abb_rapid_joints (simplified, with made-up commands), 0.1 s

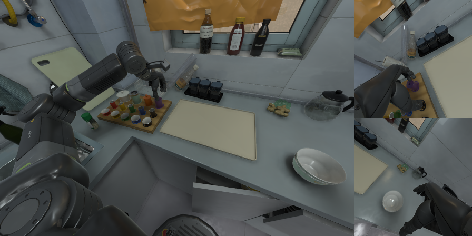R joints 114 63 -67 121 83 -98 56, 444 -255 1054, 0 0 -100, 100 0 0, 96, tips 15 -12 123, 21 106 124, 4 106 125, -13 107 122, -28 104 102. L joints 96 74 -67 111 68 -85 49, 504 388 966, 0 0 -100, -97 -26 0, 60, tips 14 -9 125, 24 -84 126, 7 -85 125, -10 -40 66, -21 -40 59. Torso joints 187. Base. Head 32 37. Camera 145 46 1273, 58 42 -70, 52 -85 -8
T_ROB_R: MoveAbsJ [113.5,63.1,-66.8,121.1,83.0,-97.7,55.6], v10, fine, tool0;
T_ROB_R: g_MoveTo 96.0;
T_ROB_R: Set_thumb [14.9,-12.0,123.1];
T_ROB_R: Set_index [21.1,105.6,124.2];
T_ROB_R: Set_middle [3.9,106.3,125.3];
T_ROB_R: Set_ring [-12.6,106.7,121.6];
T_ROB_R: Set_little [-28.1,104.4,102.2];
T_ROB_L: MoveAbsJ [95.9,74.4,-66.8,111.3,67.8,-85.4,49.2], v10, fine, tool0;
T_ROB_L: g_MoveTo 59.7;
T_ROB_L: Set_thumb [14.4,-9.5,124.6];
T_ROB_L: Set_index [23.9,-83.7,125.6];
T_ROB_L: Set_middle [6.7,-84.5,125.3];
T_ROB_L: Set_ring [-9.8,-39.7,65.7];
T_ROB_L: Set_little [-21.1,-39.6,59.2];
Set_torso [187.4];
Set_base [0.0,0.0,0.0];
Set_head [31.5,36.9];

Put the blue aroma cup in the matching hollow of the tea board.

T_ROB_L: MoveAbsJ [96.6,73.9,-66.2,110.7,68.3,-86.6,48.8], v60, fine, tool0;
T_ROB_L: g_MoveTo 60.1;
T_ROB_L: Set_thumb [14.5,-9.2,124.6];
T_ROB_L: Set_index [23.9,-83.9,125.6];
T_ROB_L: Set_middle [6.6,-84.7,125.3];
T_ROB_L: Set_little [-20.8,-39.6,59.2];
Set_base [0.1,0.2,0.0];
